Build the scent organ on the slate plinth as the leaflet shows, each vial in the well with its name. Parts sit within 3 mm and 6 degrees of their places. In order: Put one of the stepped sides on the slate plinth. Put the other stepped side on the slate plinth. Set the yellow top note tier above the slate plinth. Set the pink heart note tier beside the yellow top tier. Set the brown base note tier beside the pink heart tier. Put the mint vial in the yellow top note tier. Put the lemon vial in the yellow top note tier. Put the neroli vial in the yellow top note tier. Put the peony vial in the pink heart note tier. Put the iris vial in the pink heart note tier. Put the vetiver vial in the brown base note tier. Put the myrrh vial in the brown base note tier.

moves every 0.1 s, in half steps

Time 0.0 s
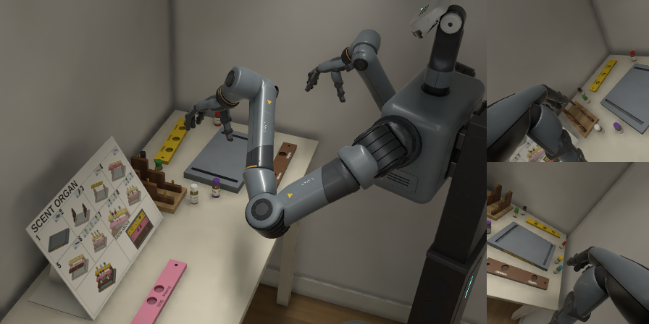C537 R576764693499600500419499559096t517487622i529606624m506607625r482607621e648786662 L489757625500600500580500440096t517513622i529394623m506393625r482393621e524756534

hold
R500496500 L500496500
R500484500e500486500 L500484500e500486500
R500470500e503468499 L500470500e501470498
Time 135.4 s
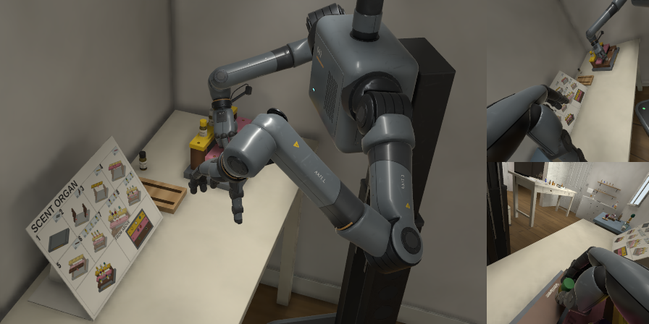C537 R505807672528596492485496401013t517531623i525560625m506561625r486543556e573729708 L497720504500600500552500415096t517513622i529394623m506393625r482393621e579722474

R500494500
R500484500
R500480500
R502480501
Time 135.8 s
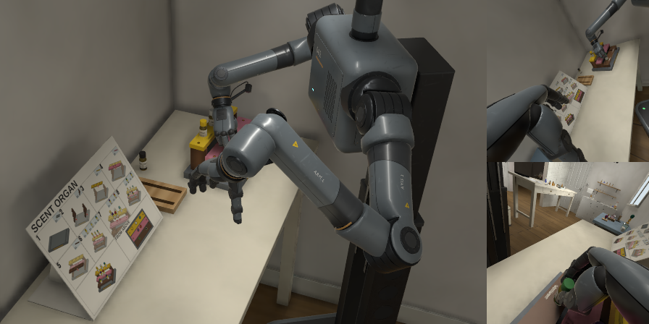C537 R505805672528596492485496401013t517531623i525560625m506561625r486543556e573728708 L497720504500600500552500415096t517513622i529394623m506393625r482393621e579722474

R502486501
hold
hold
hold
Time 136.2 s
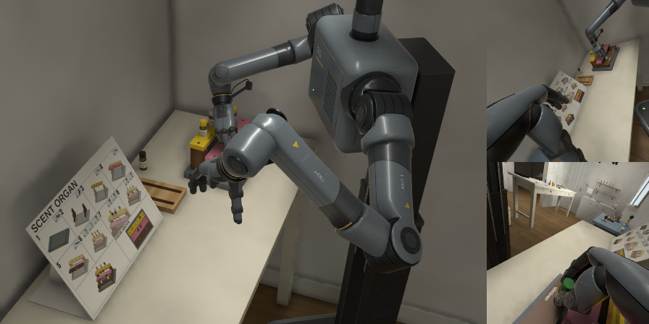C537 R505803672528596492485496401013t517531623i525560625m506561625r486543556e574727709 L497720504500600500552500415096t517513622i529394623m506393625r482393621e579722474

R498502499
R498504499502500501500
R498506499
R500508500t502515496i499491497
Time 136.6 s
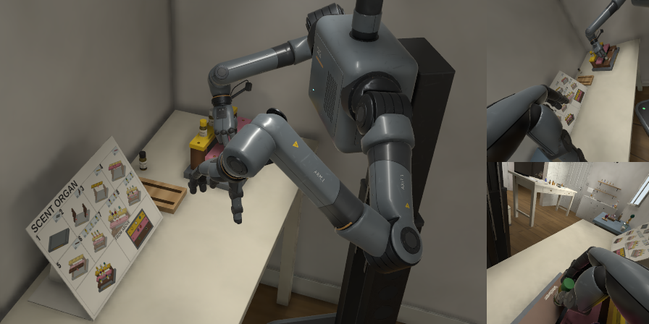C537 R505804672527596493485497401013t517531623i525560625m506561625r486543556e574728709 L497720504500600500552500415096t517513622i529394623m506393625r482393621e579722474

R499510502
R497512501
R498512499
R500510500
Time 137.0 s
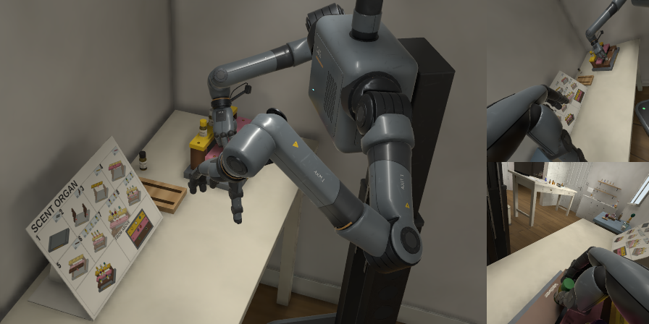C537 R505806672527596493485497401013t517531623i525560625m506561625r486543556e573729708 L497720504500600500552500415096t517513622i529394623m506393625r482393621e579722474

R502508501
R501506498
hold
hold
hold
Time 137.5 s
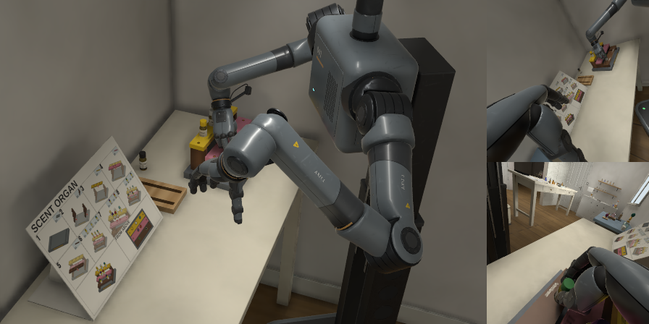C537 R505807672527596493485497401013t517531623i525560625m506561625r486543556e573729708 L497720504500600500552500415096t517513622i529394623m506393625r482393621e579722474

R502494501
R502484501
R500480500
R500480500
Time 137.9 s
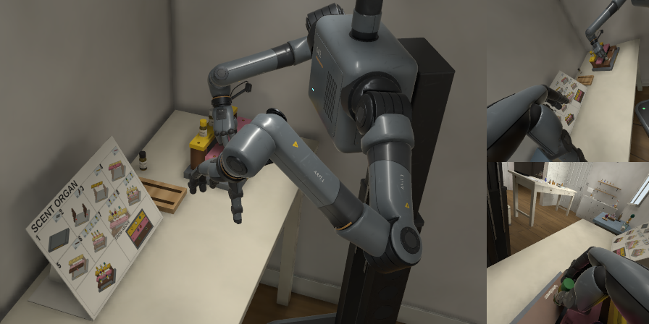C537 R505804672527596493485497401013t517531623i525560625m506561625r486543556e573728708 L497720504500600500552500415096t517513622i529394623m506393625r482393621e579722474

R500486500
hold
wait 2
R500502500502500501500
R503504499
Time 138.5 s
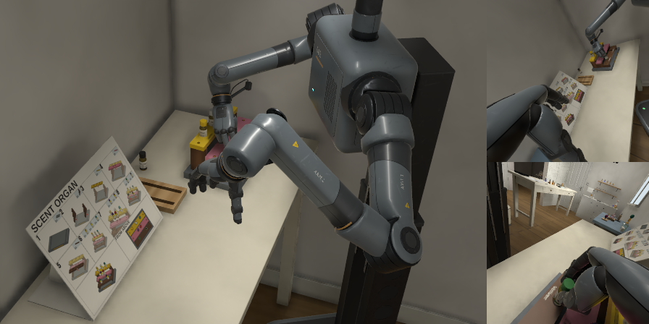C537 R505803672527596493485497401013t517531623i525560625m506561625r486543556e574727709 L497720504500600500552500415096t517513622i529394623m506393625r482393621e579722474

R503508499502500501500
R500510500
R500510500
R500512500
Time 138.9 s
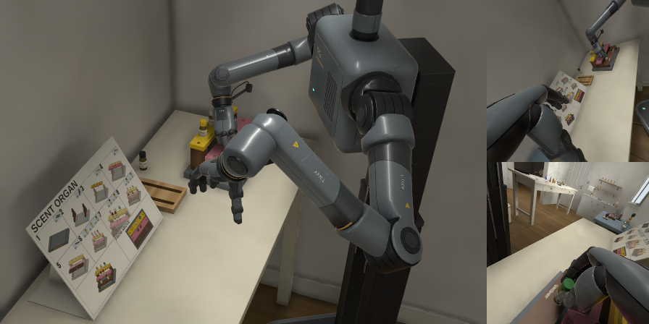C537 R505805672527596494485498401013t517531623i525560625m506561625r486543556e574728708 L497720504500600500552500415096t517513622i529394623m506393625r482393621e579722474

R500512500
R500510500
R500506500
hold
